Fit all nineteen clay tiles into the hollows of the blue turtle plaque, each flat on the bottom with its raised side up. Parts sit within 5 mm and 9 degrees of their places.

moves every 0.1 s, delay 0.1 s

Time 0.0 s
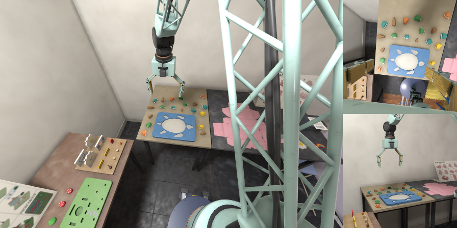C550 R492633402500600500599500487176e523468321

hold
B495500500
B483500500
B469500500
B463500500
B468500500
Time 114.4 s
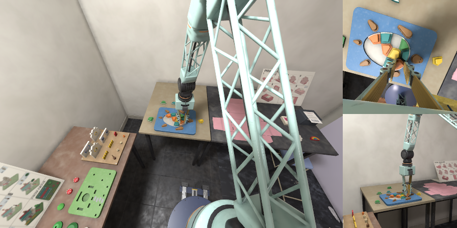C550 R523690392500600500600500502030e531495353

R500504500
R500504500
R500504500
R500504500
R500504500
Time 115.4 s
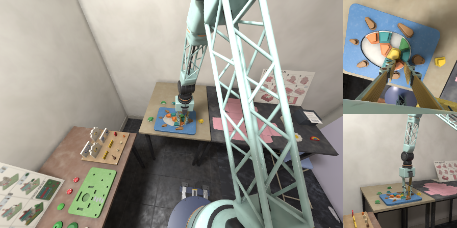C550 R523694392500600500600500502033e531498355

hold
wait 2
R500495500
R500491500
R500486500
R500485501500501500504
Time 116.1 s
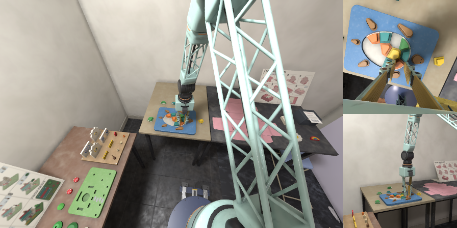C550 R523692392500600500600500502033e531496354

R500486503500502500500
R501491508500504500500
R501496522500512500500
R502498536499520500500
R503500550499527500500
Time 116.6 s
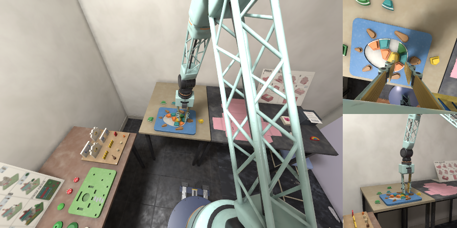C550 R523687396500600501600500494037e532493352

R503501559500532500500
R503501563501535500500
R503501564502535500500
R503501565502536500500
R503503566503536500500
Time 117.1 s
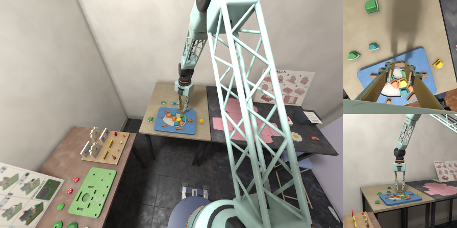C550 R525687429500600498577498436037e535505361

R503504565503535500500
R503505565503535500500
R503505565503535500500
R503506565503535499500
R503507562503534499500
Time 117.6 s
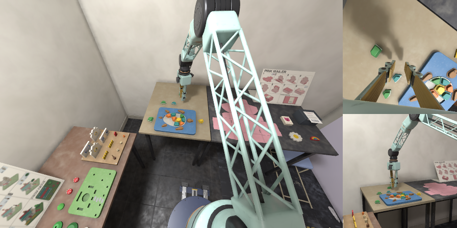C550 R526688459500600497529497404037e538525374

R502508556503531500500
R502508545504525500500
R501506534504518500500
R500504521504510500500
R500503511503505500500
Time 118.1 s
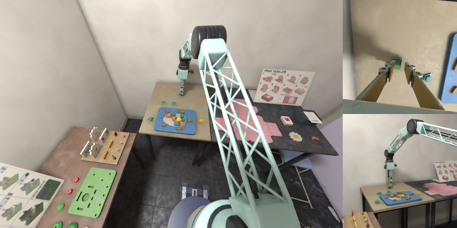C550 R527691485500600497479497402037e539549384

hold
hold
hold
hold
R500505500
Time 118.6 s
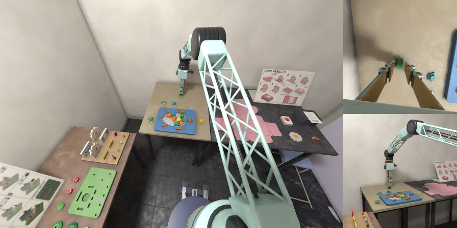C550 R527691487500600500475500403037e539550385

R501509500
R501512500
R500511500
R500509500
R500507500500499500485
